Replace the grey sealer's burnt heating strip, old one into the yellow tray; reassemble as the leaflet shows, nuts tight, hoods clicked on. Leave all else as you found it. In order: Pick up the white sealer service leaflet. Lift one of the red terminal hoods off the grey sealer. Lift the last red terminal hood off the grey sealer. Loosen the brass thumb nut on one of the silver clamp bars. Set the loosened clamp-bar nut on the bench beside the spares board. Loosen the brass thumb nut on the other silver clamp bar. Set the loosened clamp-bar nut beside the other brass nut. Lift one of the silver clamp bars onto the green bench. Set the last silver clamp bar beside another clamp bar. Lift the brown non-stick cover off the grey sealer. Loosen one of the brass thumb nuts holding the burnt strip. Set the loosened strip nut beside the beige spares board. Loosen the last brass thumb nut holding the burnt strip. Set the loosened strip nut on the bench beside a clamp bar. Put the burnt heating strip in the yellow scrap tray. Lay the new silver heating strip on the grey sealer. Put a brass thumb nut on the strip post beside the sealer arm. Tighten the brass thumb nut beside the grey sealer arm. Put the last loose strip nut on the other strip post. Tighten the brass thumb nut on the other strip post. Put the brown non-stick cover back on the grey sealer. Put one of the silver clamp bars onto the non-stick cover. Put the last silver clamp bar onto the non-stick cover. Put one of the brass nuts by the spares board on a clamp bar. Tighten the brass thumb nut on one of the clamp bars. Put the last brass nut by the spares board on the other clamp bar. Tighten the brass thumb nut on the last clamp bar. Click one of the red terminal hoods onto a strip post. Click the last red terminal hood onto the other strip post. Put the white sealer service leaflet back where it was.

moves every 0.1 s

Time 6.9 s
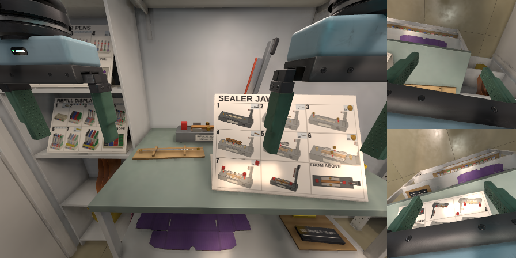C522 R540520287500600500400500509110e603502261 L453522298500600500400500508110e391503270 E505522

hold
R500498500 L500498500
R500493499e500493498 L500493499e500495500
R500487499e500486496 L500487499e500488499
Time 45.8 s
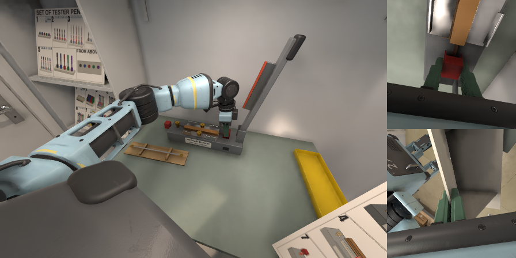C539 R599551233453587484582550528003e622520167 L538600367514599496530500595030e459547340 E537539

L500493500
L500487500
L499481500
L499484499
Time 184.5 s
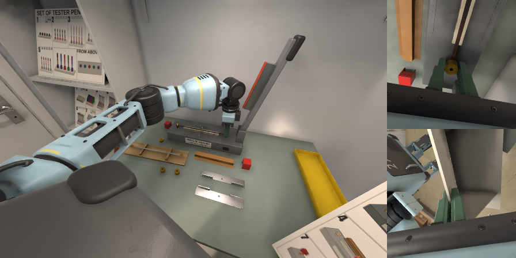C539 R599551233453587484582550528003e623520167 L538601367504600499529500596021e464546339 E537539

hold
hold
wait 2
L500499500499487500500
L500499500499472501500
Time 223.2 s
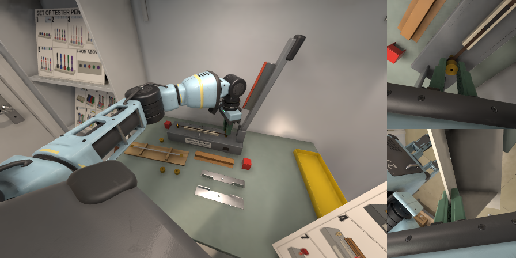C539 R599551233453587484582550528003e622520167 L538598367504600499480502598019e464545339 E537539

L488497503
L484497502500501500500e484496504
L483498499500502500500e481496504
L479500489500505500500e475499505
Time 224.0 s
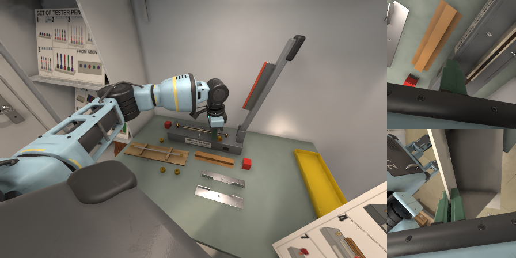C539 R599551233453587484582550528003e623521167 L520600356504600499498501600000e442546342 E537539

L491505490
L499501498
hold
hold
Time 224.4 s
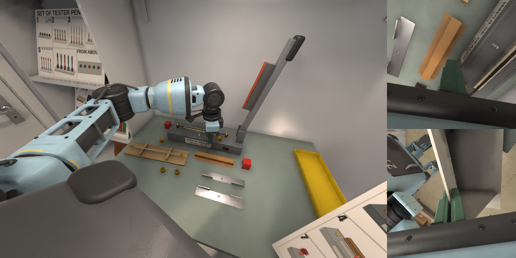C539 R599551233453587484582550528003e622521167 L517601354503600498501502600000e440546342 E537539

L501496498501507505536
L503493495502516510500
L505493495504528517500
L505495498508537523500
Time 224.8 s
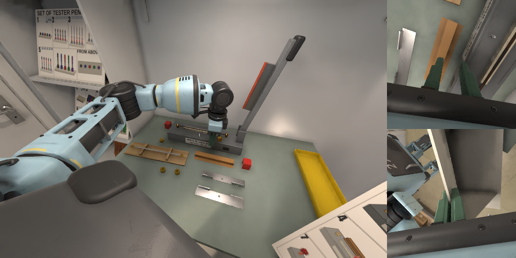C539 R599551233453587484582550528003e623520167 L518599352489599502524501597036e448544342 E537539

L507495501512541525500e544485494
L509496503516541523500e537478492
L510497505520542521500e529476491
L512498507523543518500e521480492
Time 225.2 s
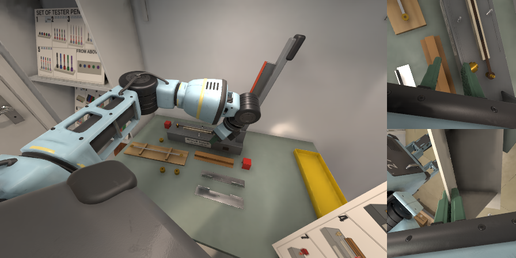C539 R599551233453587484582550528003e622520167 L522597354468586539577500564036e464536338 E537539

L514501508525541513500e513485494
L515503508525539509500e505491497
L512504506520530505500
L508508504513520502500e497507502
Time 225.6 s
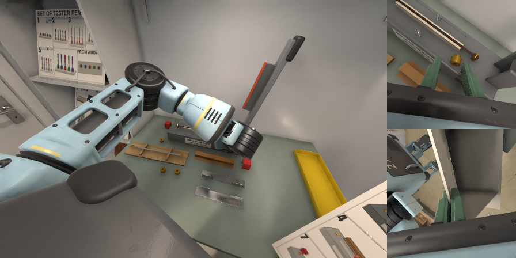C539 R599552233453587484582550528003e623521167 L528599357489562578599500513036e468532337 E537539

L505506502506511500500e495509503
Le498503501
L500500500500500500500
hold
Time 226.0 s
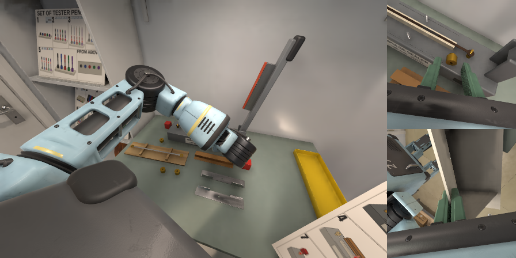C539 R599551233453587484582550528003e623520167 L529600357497558582600500504036e467533338 E537539

L499500500500500500500
L499500502500504500500
L499501504500508500500
L498502505500511500500
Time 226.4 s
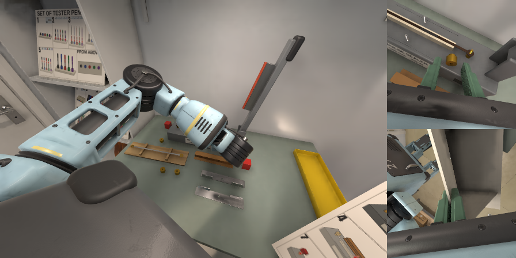C539 R599552233453587484582550528003e623521167 L529600358502558582600500498036e464533338 E537539

L499503505500512500500
L500504506500508500500
L501505508
L501507509
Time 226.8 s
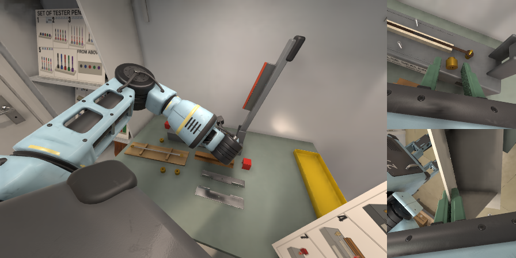C539 R599552233453587484582550528003e623521167 L529602361511558581599500486036e459533339 E537539

L501507509
L501504506
hold
L500502501500501500500
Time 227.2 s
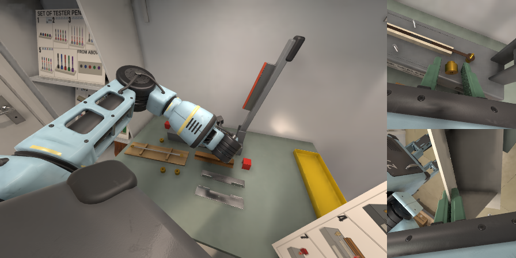C539 R599552233453587484582550528003e623521167 L530603363511557581599500487036e459534340 E537539

L499502500500501500464
hold
hold
hold
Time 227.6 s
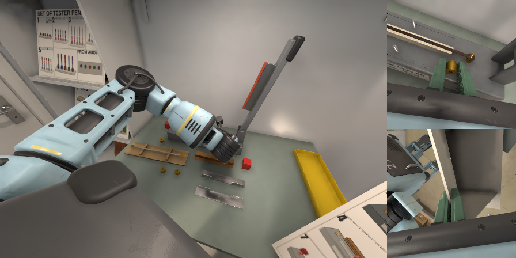C539 R599552233453587484582550528003e623521167 L529603363512557581599500486020e459534340 E537539

hold
hold
L500494499499499500500
L498486498497498500500
L491485493490492500500
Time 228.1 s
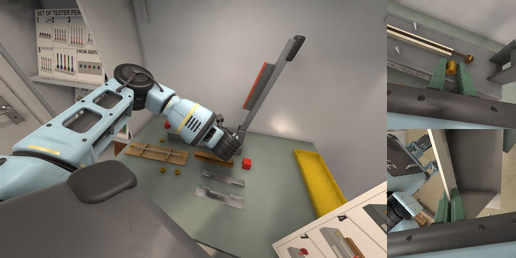C539 R599552233453587484582550528003e623520167 L529601363510559580599500487019e458532339 E537539

L481491486481485501500
L474501479471478499500
L470510474464473496500e479503503
L471516472462471493500
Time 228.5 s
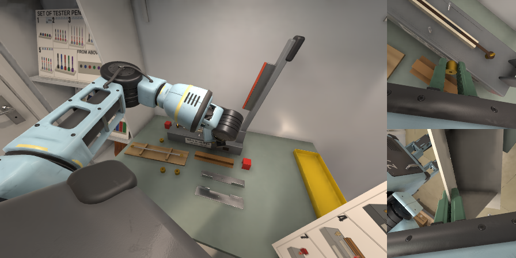C539 R599552233453587484582550528003e623521167 L519601355491585552598499518019e451531340 E537539

L473516472462471489500
L475517472463470484500
L478517473466470480500
L480517475469471476500e435525491
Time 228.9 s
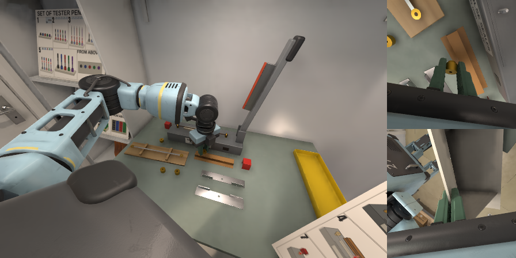C539 R599552233453587484582550528003e623521167 L508608342502600499581499559019e431541341 E537539

L481516477471471473500e430523483
L482515481476473473500
L485514485482477476500
L490514490490486485500
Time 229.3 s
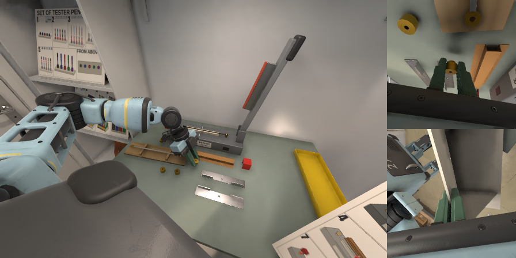C539 R599551233453587484582550528003e623520167 L501614333544586474552500586019e404549332 E537539

L495513496496493493500
L498511499
L499509500
L500505500
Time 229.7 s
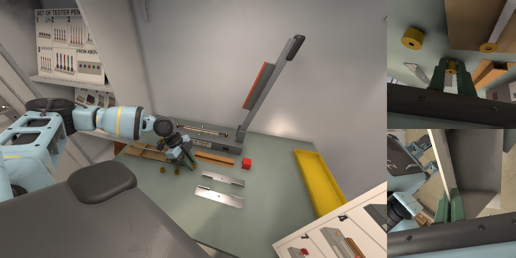C539 R599551233453587484582550528003e622520167 L500618332551582474546500589019e400551330 E537539

hold
hold
hold
L500500499500500500517
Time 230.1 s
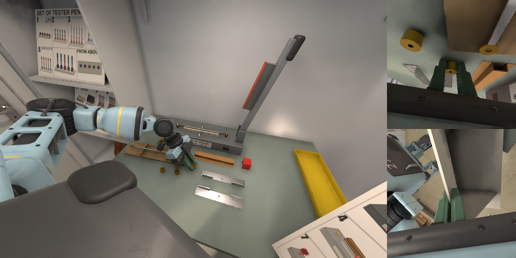C539 R599551233453587484582550528003e623520167 L500619332551582474546500589020e400551330 E537539

hold
hold
hold
L499499501
L496494502
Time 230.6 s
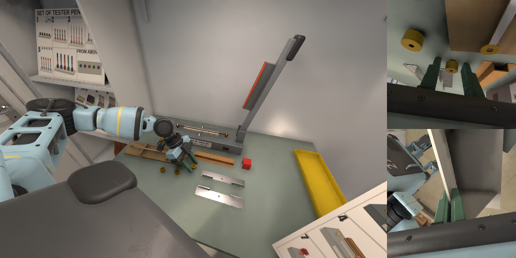C539 R599551233453587484582550528003e623520167 L500618332551582473546500589036e400551330 E537539

L492487504
L492483507500500501500
L496483510501499502500
L506482516503498506500
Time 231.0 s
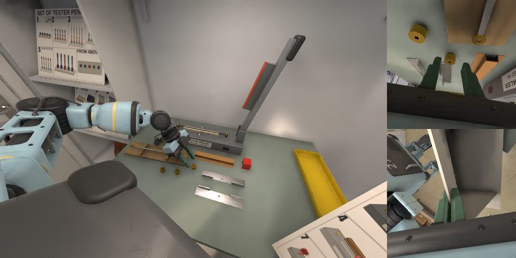C539 R599551233453587484582550528003e623520167 L497612335550583474546500589036e398549328 E537539

L517481521504497509500
L527481526505496512500e540487521
L532482529506496514484e549484522
L535482530506496514500e555484520
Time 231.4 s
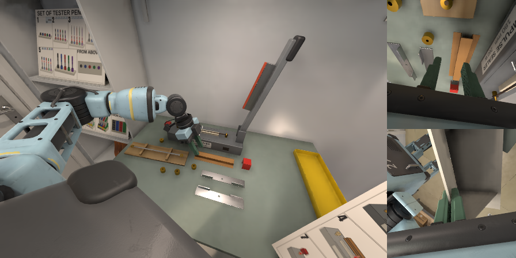C539 R599551233453587484582550528003e623520167 L507604346536592483541500591035e413545336 E537539

L535485529506495514500e559485516
L535485530506495514500e561484511
L535485530506495514500e564485506
L532489528506496514500e564487501
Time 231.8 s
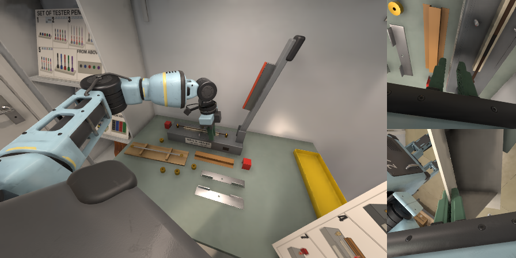C539 R599551233453587484582550528003e623520167 L522598360516598493534501594020e440538341 E537539

L529492524505496513500
R500499500 L523493519504497510500
L515496513503498507500
L507499507
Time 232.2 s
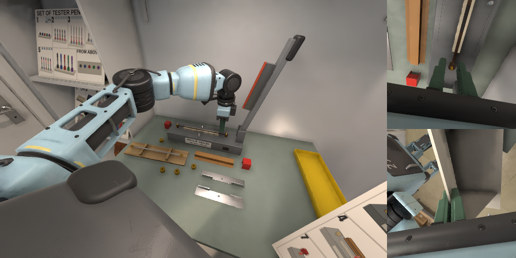C539 R599551233453587484582550528003e622520167 L532594368501600499530501595020e460535339 E537539

hold
L499501501
hold
hold
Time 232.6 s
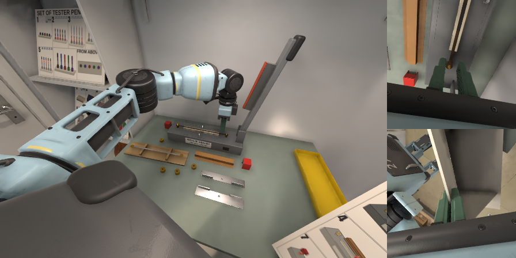C539 R599551233453587484582550528003e623520167 L533594369500600500530500595020e462535339 E537539

hold
L500511500
L501521500
L501522500
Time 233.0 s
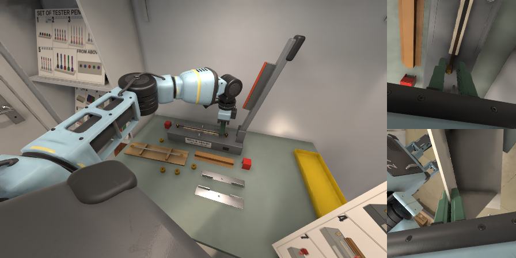C539 R599551233453587484582550528003e623520167 L533600369500600500530500595020e462538339 E537539

L501517500
L499509500
L499503500
L500500500
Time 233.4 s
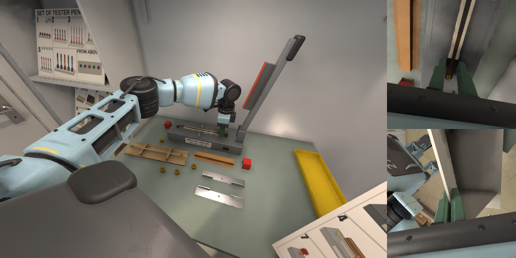C539 R599551233453587484582550528003e623520167 L533604369500600500530500595020e462540339 E537539

L500500500500500500480
hold
L500500500
hold
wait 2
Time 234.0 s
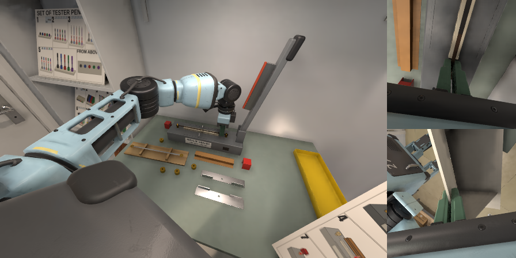C539 R599551233453587484582550528003e623520167 L533604369500600500530500595005e462540339 E537539

L500493500
L500486498e499489499
L498487491
L497492482
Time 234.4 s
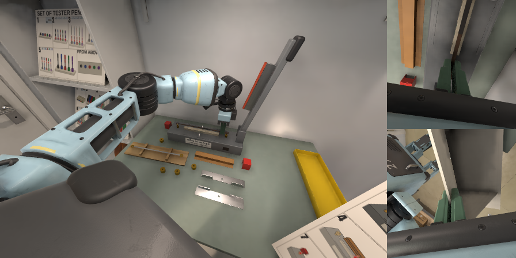C539 R599552233453587484582550528003e623521167 L533600368500600500530500595005e461537340 E537539

L495496469
L494495459
L492497454
L492498455499500501500e489494501
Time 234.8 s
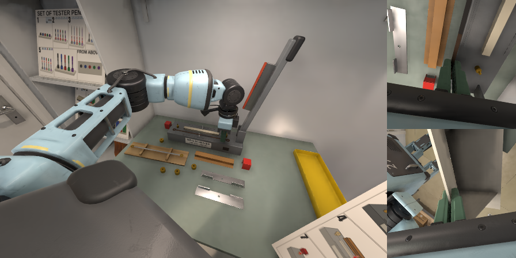C539 R599552233453587484582550528003e623521167 L530598351501600501530499595005e454535341 E537539

L494499465e494493500
L497499475
L498500487
hold
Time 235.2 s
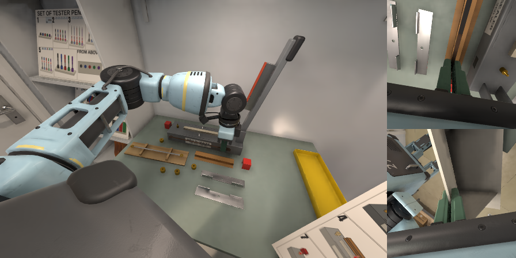C539 R599552233453587484582550528003e623521167 L528598340500600500530500595005e452533341 E537539

hold
hold
B501498496
B502492484
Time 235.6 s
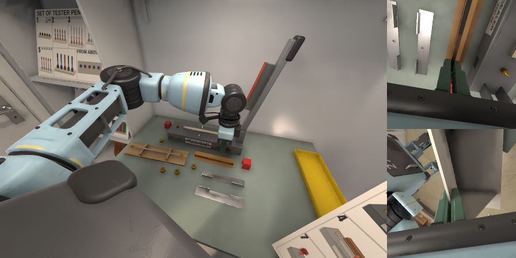C539 R599551233453587484582550528003e623521167 L528598340500600500530500595005e452533340 E537539

B503483467
B505475452
B506471444
B506471443
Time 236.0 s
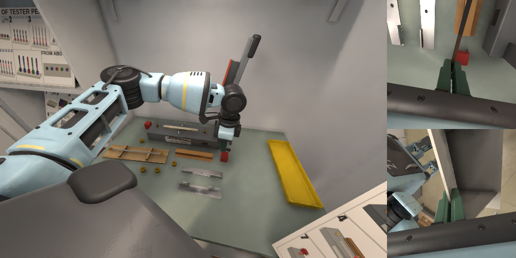C539 R599552233453587484582550528003e622521167 L528598340500600500530501595005e452533341 E537539

B505474450
B504480461
B502488476
hold
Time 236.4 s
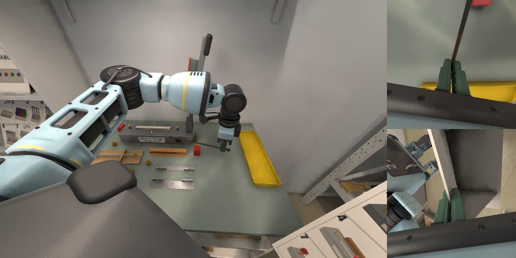C539 R599552233453587484582550528003e622521168 L528598340499600500530500595005e451533341 E537539

hold
hold
hold
hold
